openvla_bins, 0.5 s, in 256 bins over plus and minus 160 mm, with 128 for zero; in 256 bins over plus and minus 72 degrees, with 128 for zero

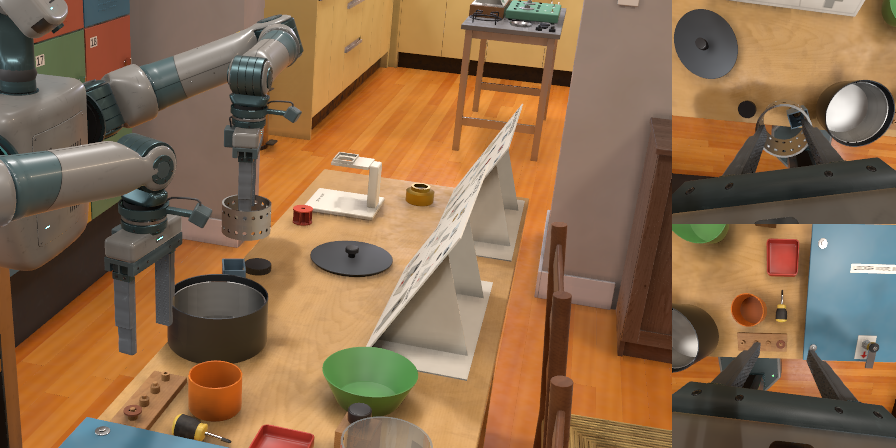R -277 156 1358, -6 92 38, -37 33 -87, 86. L -174 -34 1809, -6 93 37, -1 37 -93, 65. Base. Camera 846, 6 -93 -37

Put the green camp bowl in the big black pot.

195 130 155 128 128 128 172 128 128 128 128 128 128 138 128 128 128
